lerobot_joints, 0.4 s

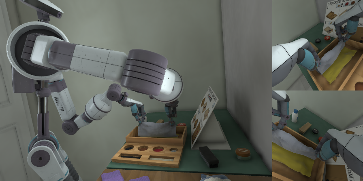R joints 74 55 -89 107 66 -39 10, 620 -154 102, -2 2 -100, 68 74 0, 0, tips 20 47 153, 26 65 155, 9 56 79. L joints 14 13 -40 129 -15 -96 66, 480 -19 112, 10 -24 -97, -92 -39 0, 0, tips 22 -50 152, 25 -69 153, 9 -56 78. Torso joints 559. Base. Camera 72 -1059 475, 36 92 -15, 92 -38 -13
{"right_j1.pos": 73.9, "right_j2.pos": 55.1, "right_j3.pos": -89.1, "right_j4.pos": 107.0, "right_j5.pos": 65.9, "right_j6.pos": -38.9, "right_j7.pos": 9.9, "right_grip.pos": 0, "right_thumb_x.pos": 19.6, "right_thumb_y.pos": 47.0, "right_thumb_z.pos": 152.9, "right_index_x.pos": 26.1, "right_index_y.pos": 64.7, "right_index_z.pos": 155.2, "right_middle_x.pos": 8.9, "right_middle_y.pos": 56.2, "right_middle_z.pos": 78.5, "left_j1.pos": 14.3, "left_j2.pos": 12.7, "left_j3.pos": -40.4, "left_j4.pos": 128.9, "left_j5.pos": -15.0, "left_j6.pos": -96.3, "left_j7.pos": 66.0, "left_grip.pos": 0, "left_thumb_x.pos": 22.2, "left_thumb_y.pos": -49.7, "left_thumb_z.pos": 151.8, "left_index_x.pos": 25.1, "left_index_y.pos": -68.7, "left_index_z.pos": 153.2, "left_middle_x.pos": 9.0, "left_middle_y.pos": -55.9, "left_middle_z.pos": 78.4, "t1.pos": 559.5, "forward.pos": 0.0, "left.pos": 0.0, "turn_left.pos": 0.0}

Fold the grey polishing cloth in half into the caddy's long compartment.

{"right_j1.pos": 74.1, "right_j2.pos": 54.6, "right_j3.pos": -89.0, "right_j4.pos": 106.7, "right_j5.pos": 65.9, "right_j6.pos": -39.1, "right_j7.pos": 10.0, "right_grip.pos": 0, "right_thumb_x.pos": 22.6, "right_thumb_y.pos": 59.3, "right_thumb_z.pos": 149.0, "right_index_x.pos": 28.0, "right_index_y.pos": 49.3, "right_index_z.pos": 149.0, "right_middle_x.pos": 8.9, "right_middle_y.pos": 56.3, "right_middle_z.pos": 78.5, "left_j1.pos": 14.5, "left_j2.pos": 13.0, "left_j3.pos": -39.9, "left_j4.pos": 128.8, "left_j5.pos": -14.5, "left_j6.pos": -96.1, "left_j7.pos": 65.9, "left_grip.pos": 0, "left_thumb_x.pos": 22.3, "left_thumb_y.pos": -56.4, "left_thumb_z.pos": 149.7, "left_index_x.pos": 25.9, "left_index_y.pos": -63.3, "left_index_z.pos": 151.5, "left_middle_x.pos": 9.0, "left_middle_y.pos": -55.9, "left_middle_z.pos": 78.3, "t1.pos": 559.8, "forward.pos": -0.1, "left.pos": 0.0, "turn_left.pos": 0.0}
